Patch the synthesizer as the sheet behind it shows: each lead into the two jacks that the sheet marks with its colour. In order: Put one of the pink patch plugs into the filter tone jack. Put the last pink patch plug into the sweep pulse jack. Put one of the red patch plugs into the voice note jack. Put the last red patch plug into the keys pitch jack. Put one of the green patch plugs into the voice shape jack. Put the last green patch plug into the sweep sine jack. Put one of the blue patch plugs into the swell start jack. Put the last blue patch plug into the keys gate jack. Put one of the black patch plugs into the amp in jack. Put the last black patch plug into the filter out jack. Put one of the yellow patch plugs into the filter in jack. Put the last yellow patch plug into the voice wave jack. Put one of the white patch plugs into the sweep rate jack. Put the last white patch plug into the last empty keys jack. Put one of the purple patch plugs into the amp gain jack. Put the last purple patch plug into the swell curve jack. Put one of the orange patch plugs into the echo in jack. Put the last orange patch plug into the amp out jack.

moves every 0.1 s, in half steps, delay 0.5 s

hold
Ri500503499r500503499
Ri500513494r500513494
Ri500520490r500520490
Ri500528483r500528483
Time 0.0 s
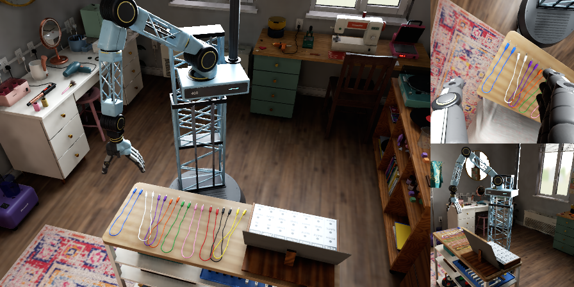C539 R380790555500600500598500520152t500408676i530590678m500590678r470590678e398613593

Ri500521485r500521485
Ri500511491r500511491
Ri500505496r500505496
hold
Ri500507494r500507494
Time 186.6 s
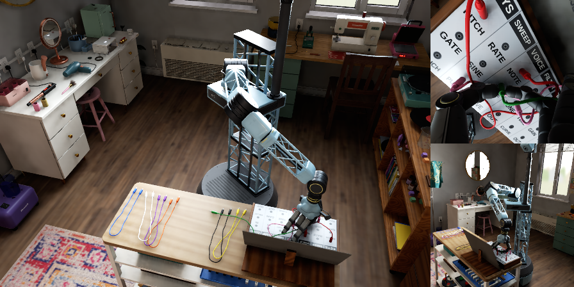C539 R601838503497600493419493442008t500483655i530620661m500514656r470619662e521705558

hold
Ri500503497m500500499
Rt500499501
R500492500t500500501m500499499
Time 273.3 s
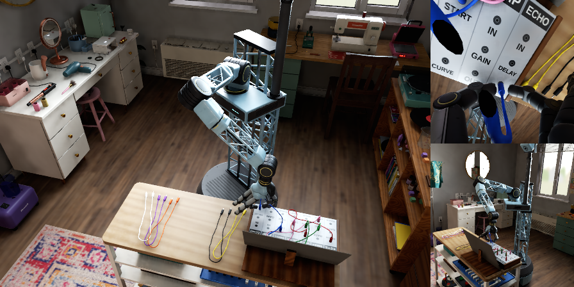C539 R548836531494600499401494485020t500477658i530624657m500521660r470622659e471695571

hold
R498500501
hold
hold
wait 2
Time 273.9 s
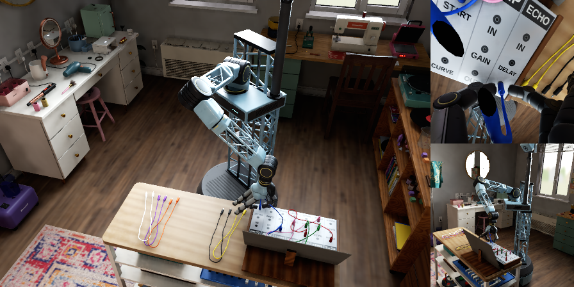C539 R548836531494600499401494485020t500477658i530624657m500521660r470622659e471695571

hold
R501498502t500501500m500498500r500503497
Rt500505500m500495500
hold
R498500501t500504500m500495500r500503497
Rt500498500m500495500
Rm500495500
Rt500499500m500499500
Rt500508496i500497503m500490494r500502498
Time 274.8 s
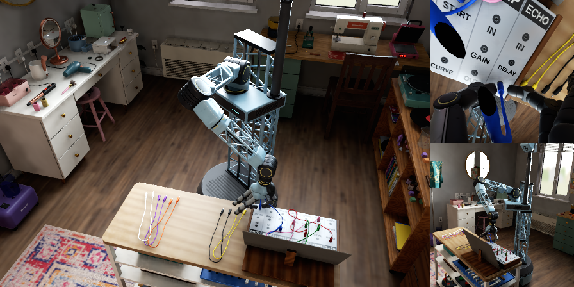C539 R548836531494600499401494485015t500480658i530624657m500518660r470622660e470695571

Rt500516491i500495505m500479486r500499501
Rt500521487i500493506m500472479r500495504
R500498500t500519488i500492506r500493505
R498496501t500521487i500492506m500472480r500492506
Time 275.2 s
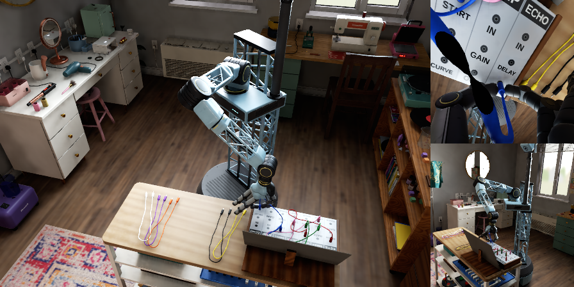C539 R547836531494600499401494485010t500480658i530624657m500513660r470621661e470695571

R498492501i500492506r500492505
R498486501i500492505r500492505
R498480501i500492505r500493504
R498478501t500520487i500492505r500493504
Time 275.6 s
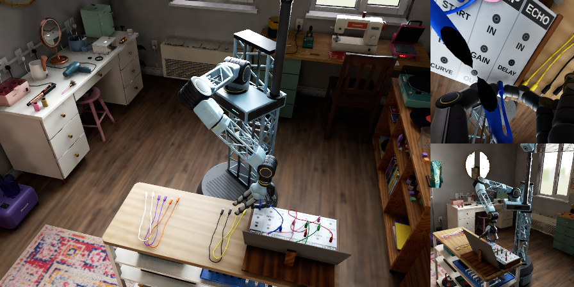C539 R548836531494600499401494485006t500482657i530620661m500511659r470618663e470695571

R500478500i500492505r500493504
R500460500i500492504
R500436500
R500418500
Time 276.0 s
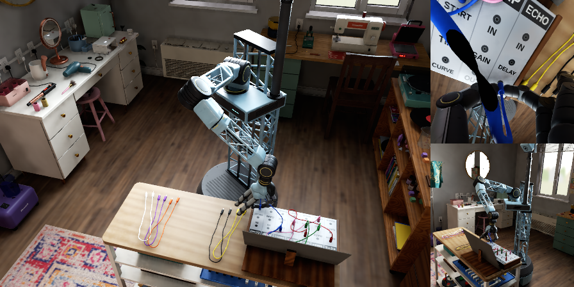C539 R548835531494600499401494485005t500482657i530610668m500511659r470608670e470694572

R504416499i500497501r500498501
R519426493
R537440485500498500500
R568464469
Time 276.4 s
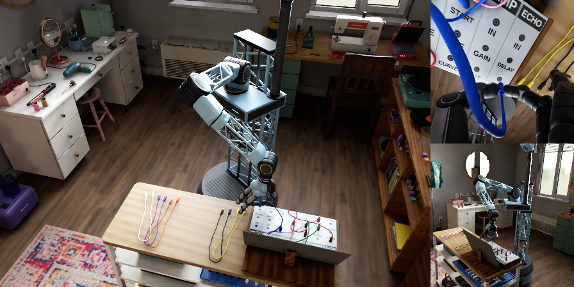C539 R547830531494600499401494485005t500483657i530600674m500511659r470600674e469690573

R595486457498498501500e571522460
R610498452
R613500449498498501500
R613498449498496501500
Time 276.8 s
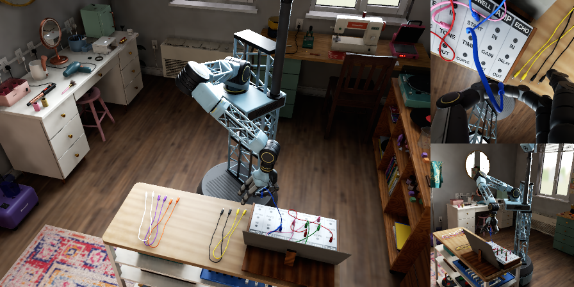C539 R549813531494600499401494485005t500483657i530596676m500511659r470598675e469679578

R614500451
R614500451496498499500
R613498449496498499500
R613498449
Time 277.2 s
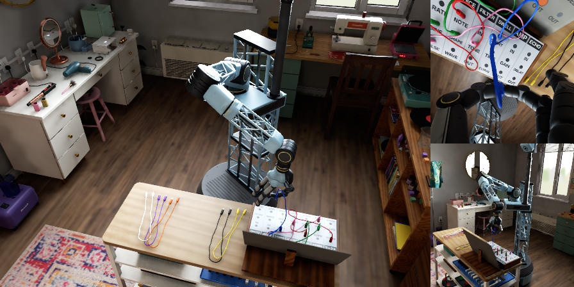C539 R567808522494600498402493484005t500483657i530595676m500511659r470598675e482682571

R613500449496498499500
R610502452
R603506455
R578524464
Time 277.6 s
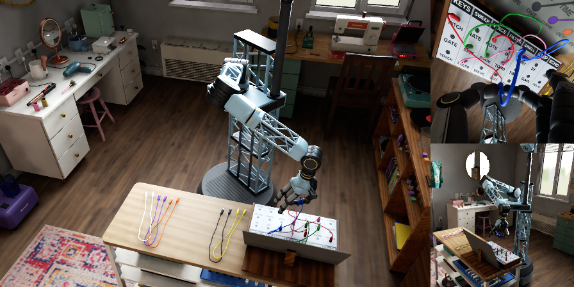C539 R594808510493600497402493482005t500483657i530595676m500511659r470598675e510692561

R551544476
R523562487
R507572495
R497574499
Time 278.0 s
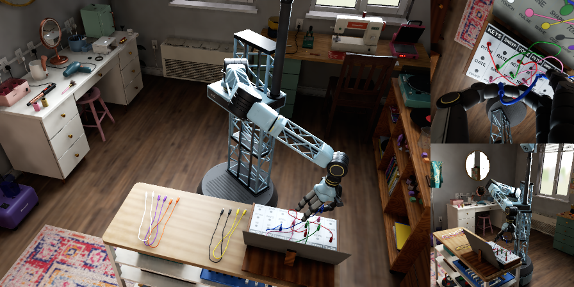C539 R616808500493600497402492481005t500483657i530595676m500511659r470598675e528699559

R496564501
R498542501t500521487m500470478
R498524501
R500510500
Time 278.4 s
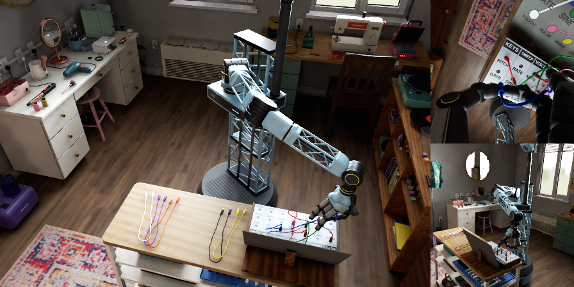C539 R628819495493600496402492481005t500483657i530595676m500511659r470598675e543713559

hold
hold
hold
R498502501
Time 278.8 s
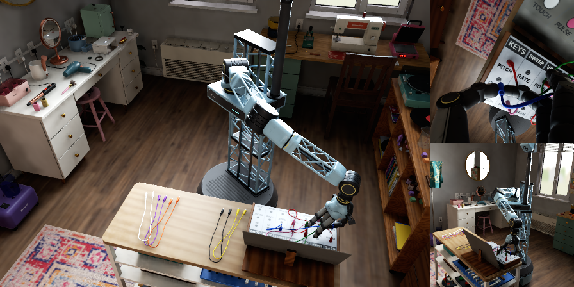C539 R628830495493600496402492481005t500483657i530595676m500511659r470599675e544718559

R499506503502500499500
R500512506
R502516506
R502518506
R499514503
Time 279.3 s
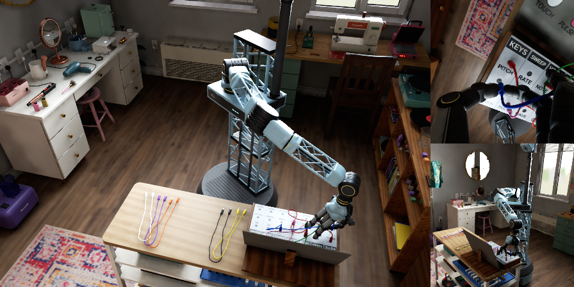C539 R628831495493600495402492481005t500483658i530595676m500511659r470599675e545719559

R498510501
R498506501
hold
hold
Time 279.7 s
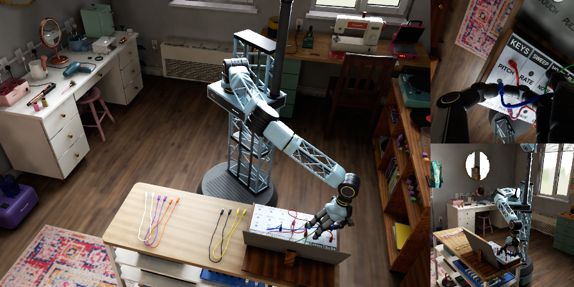C539 R628834495493600496402492480005t500483658i530595676m500511659r470599675e545721559

hold
R498508501
R498512501
R498516501
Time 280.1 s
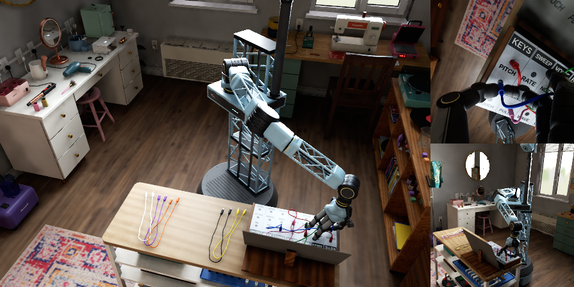C539 R628835496493600496402492480005t500483657i530595676m500511659r470599675e546722559

R498518501
R498518501
R498522501
R498526501
R498526501
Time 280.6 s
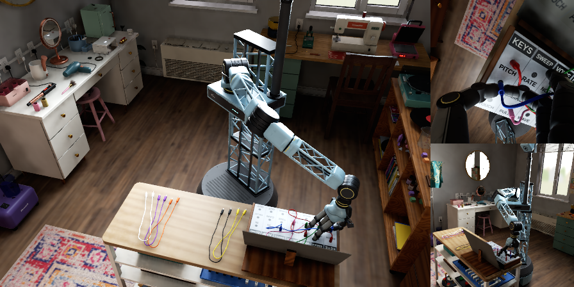C539 R628836496493600496402492480005t500483657i530595676m500511659r470599675e546722559

R498524501
hold
R498516501
R496510501
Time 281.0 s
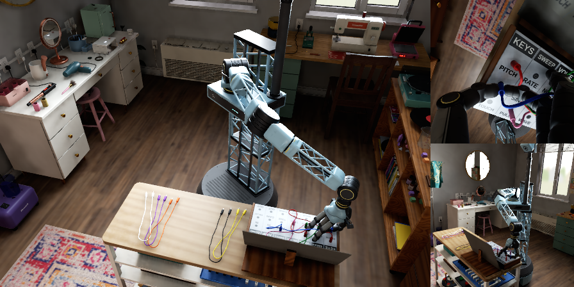C539 R628838496492600496402492480005t500483657i530595676m500512659r470600675e546724559

R496506501
R496504499t500520488m500470479r500498501
Rt500515492i500507497m500478486r500505497
Rt500503497i500520489m500495496r500514491
Rt500495501i500522486m500507501r500520486
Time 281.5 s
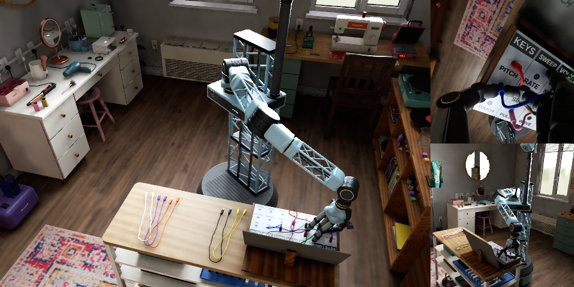C539 R629838496492600496402492480006t500483657i530595676m500512659r470600674e547724559

Rt500494501i500520486m500509502r500520485
R498502501t500494501i500513490m500510502r500517486
Rm500508502r500513488
Rt500499500m500506501r500509491
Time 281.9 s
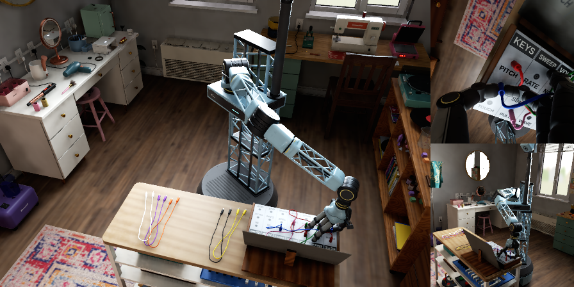C539 R628838496492600496402492480006t500483657i530603672m500512659r470606671e546724559

Rr500507493
Rr500505495
Rm500501500r500503497
Rr500502499
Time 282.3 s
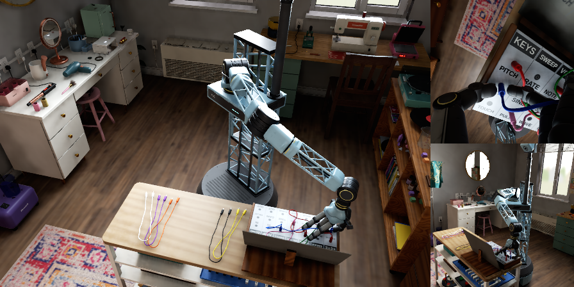C539 R629839496493600496402492480021t500477658i530624658m500521660r470625657e546724559

Rm500500501r500501499
R496498499t500499500r500500501
R496490499r500498502
R498476501
R498442501m500501500
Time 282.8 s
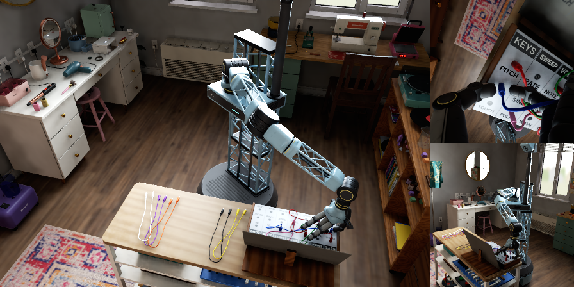C539 R629839496493600496402492480023t500477658i530625657m500523660r470628653e546724559

R498408501m500500499r500499501
R498384501m500499499r500498502
R493382505
R469404509502506499500
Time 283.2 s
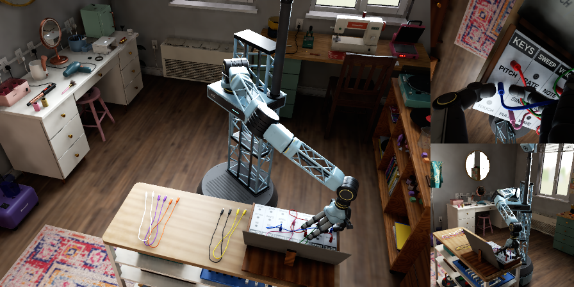C539 R628837496493600496402492480023t500476658i530625657m500523661r470627655e546723559

R441432519502512499500
R411464530502518499500
R390486537502522499500
R378500539503524501500
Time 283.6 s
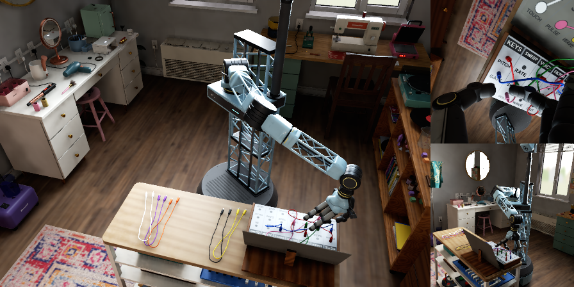C539 R628817496493600496402493481023t500476658i530624657m500522660r470626656e542712559

R376502540503524501500
R379500541502524499500
R377500542504526499500
R377500542504526501500
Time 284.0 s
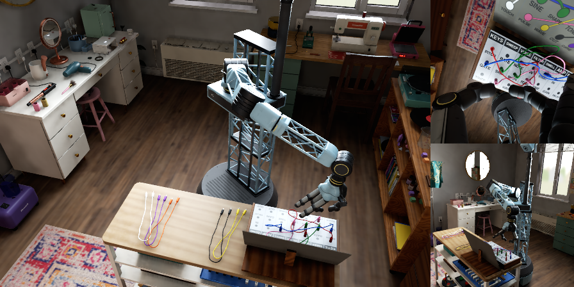C539 R610805502493600497401493493023t500476658i530624657m500522660r470625657e522696560

R377502542503526501500
R377502542502526499500
R374500541502526499500
R376500540503524501500
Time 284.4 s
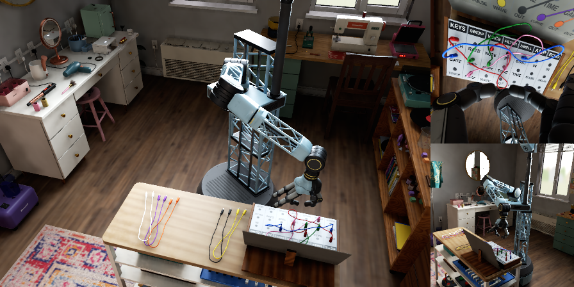C539 R588805509493600498401494508023t500476658i530624657m500522660r470625657e505689563

R381500541503524501500
R381502541503524501500
R383508540502526499500
R396530535502526499500
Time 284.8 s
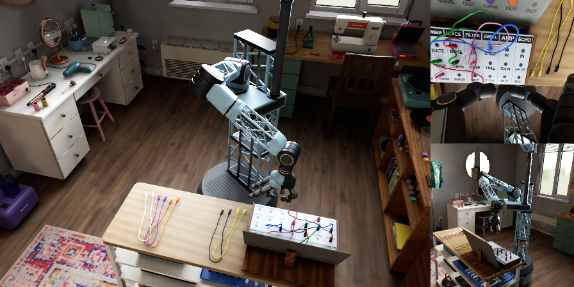C539 R562805518494600500404494527023t500476658i530624657m500522660r470625657e483680571

R413556529502524499500
R432586522502524499500
R443604518503524501500
R453606517501524502500
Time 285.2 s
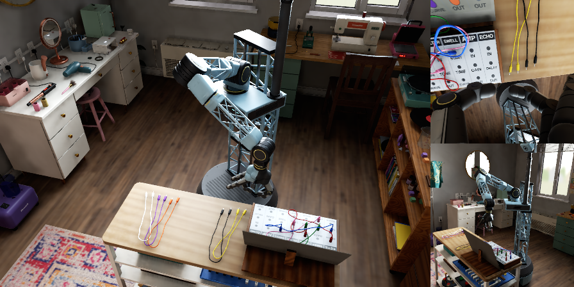C539 R533806528494600502412494547023t500476658i530625657m500522660r470625657e461672585

R460592512500520500500
R472562510500514500500
R483534506500508500500
R494512502
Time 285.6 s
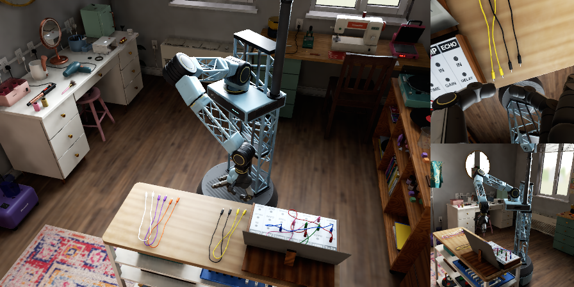C539 R518820533495600504420494560023t500476658i530625657m500522660r470625657e454676589

hold
hold
hold
hold
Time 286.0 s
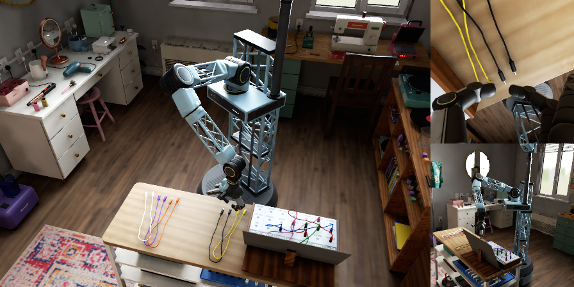C539 R511837536496600505429493570023t500476658i530625657m500522660r470625657e450687586

hold
R503498501
hold
hold
hold
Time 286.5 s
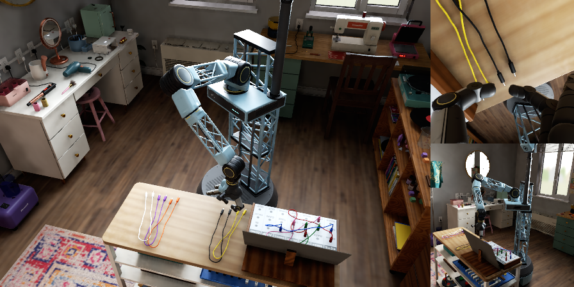C539 R510838536496600505430493571023t500476658i530625657m500522660r470625657e450688586

R500508500
R501516502
R501534502500498500500
R501546502
R501548502498498501500
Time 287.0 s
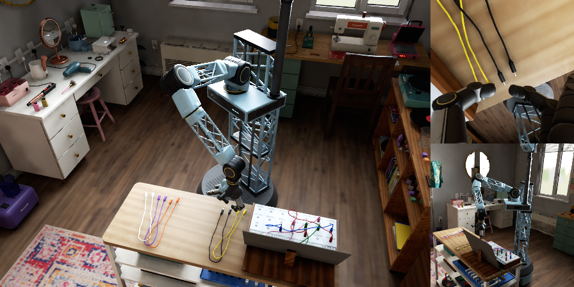C539 R511837536495600505429493571023t500476658i530625657m500522660r470625657e450687586

R501542502498498501500
R501530502
R501522502
R498514501
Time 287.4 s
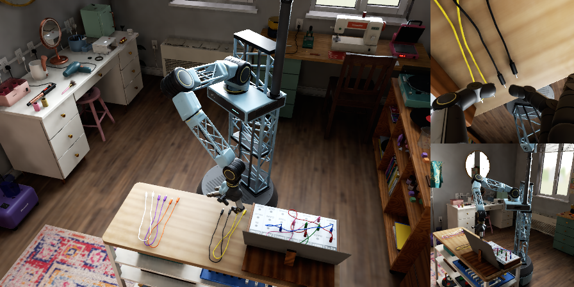C539 R511844536495600505429493570023t500476658i530625657m500522660r470625657e451692583

R498508501
hold
hold
Rt500501500m500498500
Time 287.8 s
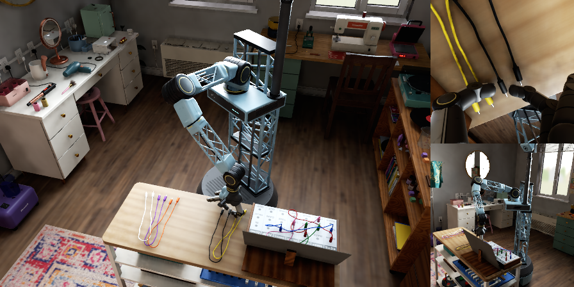C539 R511851536495600505428493569023t500476658i530625657m500522660r470625657e452697581

Rt500504500m500495500
hold
Rt500504500m500495500
Rt500504500m500495500
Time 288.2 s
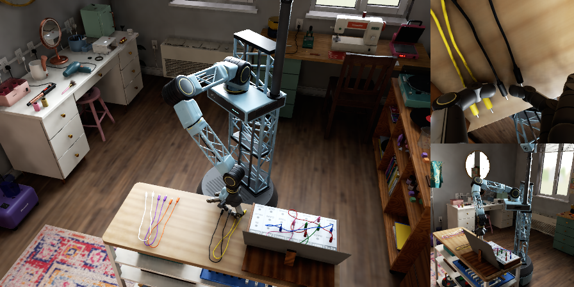C539 R511852537495600504428494569023t500476657i530625657m500522660r470625657e452698581

Rm500495500
Rt500504500m500495500
Rt500499500m500499500
Rt500503498i500498501m500494497r500498502
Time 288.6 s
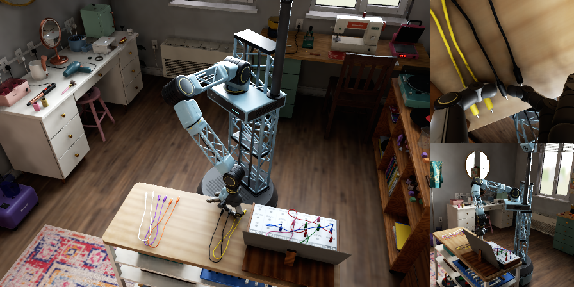C539 R511852536495600504428494569016t500479657i530625657m500518660r470625657e452698581

R500502500i500496503r500496504
R500500500i500496504r500495504
R500492500i500493505r500495504
R500482500i500492506r500495504
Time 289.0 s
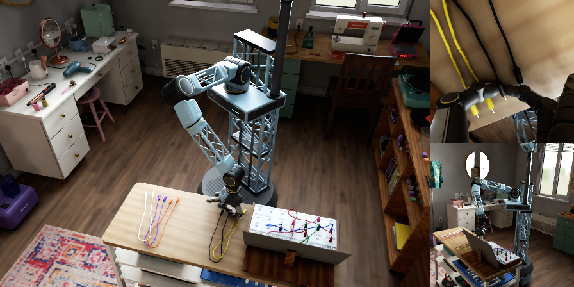C539 R511852536495600504428494569009t500481658i530625657m500514661r470625657e452698581

R500460500t500503499i500492506m500496498r500492506
R500446500t500504499i500492505m500495498r500492506
R501454502i500492505r500492505
R500472500i500492505r500492505
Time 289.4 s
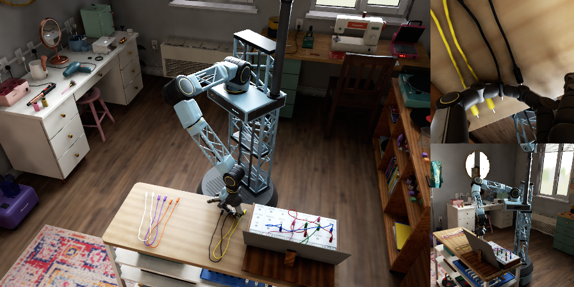C539 R511852536495600504428494569006t500482657i530621660m500511659r470620661e452698581

R500488500i500492505r500492505
Ri500492505m500494498r500492505
Ri500492504r500492504
hold
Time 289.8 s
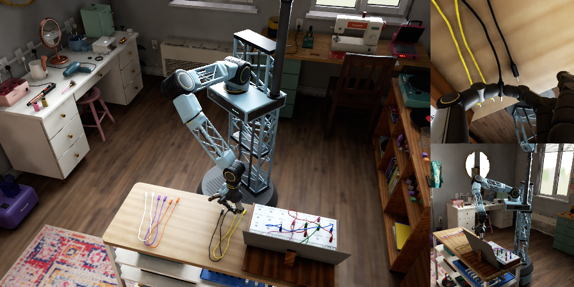C539 R511843536495600504428494569005t500483657i530610668m500511659r470612667e451692583

hold
R498492494t500505498m500493496r500497501
R497482486t500508496m500489493r500499500
R490456467m500488493r500499501
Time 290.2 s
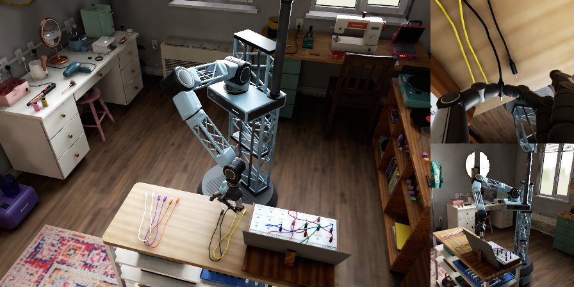C539 R511841536495600504428493569005t500483658i530600674m500511660r470602673e451689584

R486432448t500509496i500499500m500487493r500499501
R483414434t500508496
R483408428t500509495m500485491
R481406424t500510494m500483489r500499500
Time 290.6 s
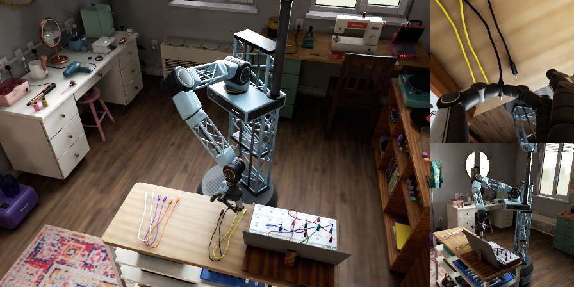C539 R511839535495600504428493569004t500483658i530596676m500511660r470596675e451689585

R480406426t500511494m500482489
R480404426i500502500m500482488r500502499
R480404426i500503499m500481487r500504498
R480406426497500499500t500512493i500504498m500480487r500505498
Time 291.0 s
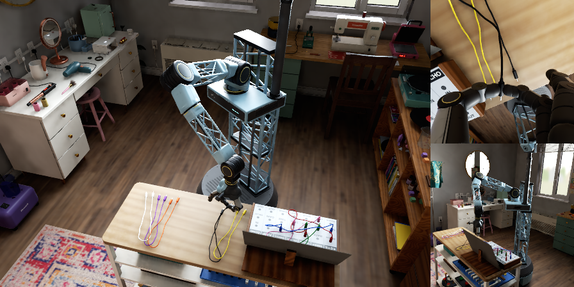C539 R508825524495600504428493569004t500484658i530595676m500511660r470596676e451684587

R480406426i500503498m500479486r500504498
R482404426t500513493
R482406426499500498500t500513492m500478485
R483404434
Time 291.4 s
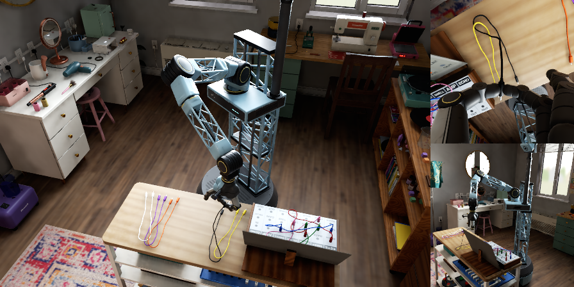C539 R503802506496600505428494569004t500484658i530597675m500511660r470597675e452677589

R485400446497500499500t500514492m500477484r500499500
R494392470i500499501m500476483
R500388494
R504382511498500501500t500515491i500498501m500475482r500499501
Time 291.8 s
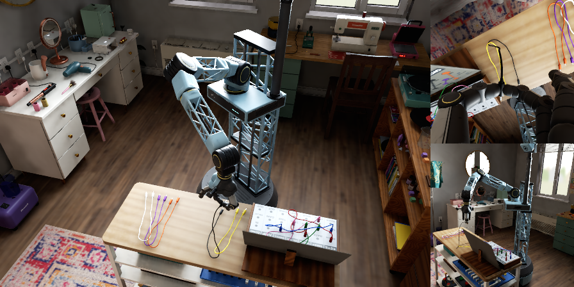C539 R500784492497600504428495569003t500484658i530600673m500511660r470600674e455675588

R507380519497500499500
R507378519t500516490i500497501m500474480r500497501
R507380519
R509380518499500498500i500498501m500473480r500497501
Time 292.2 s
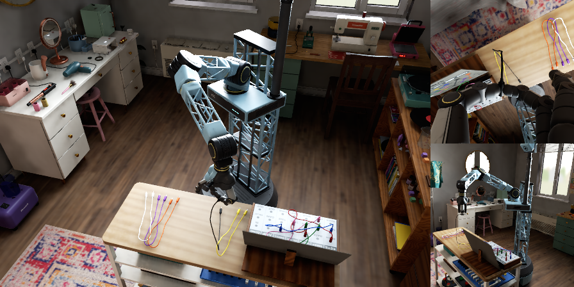C539 R497762482498600503428496569003t500484658i530600674m500511660r470599674e460672587

R507380519
R505378520
R507382519499500498500
R510388517
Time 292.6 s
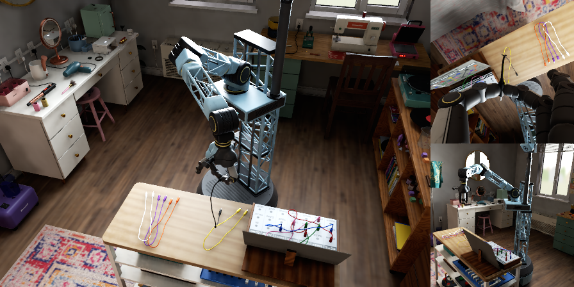C539 R499733486498600501428498569003t500484658i530597675m500511660r470596675e462657595

R506402517i500499501r500499501
R504434511
R501466504
R500488500
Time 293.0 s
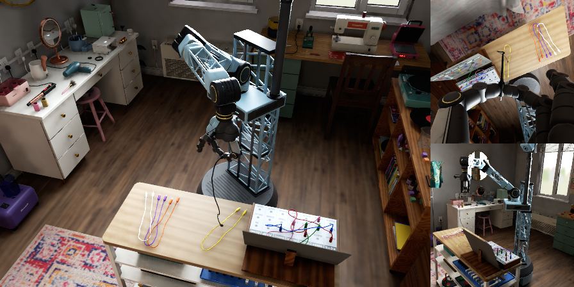C539 R500710490499600500428499569003t500484658i530596676m500511660r470595676e465650599

hold
hold
hold
hold
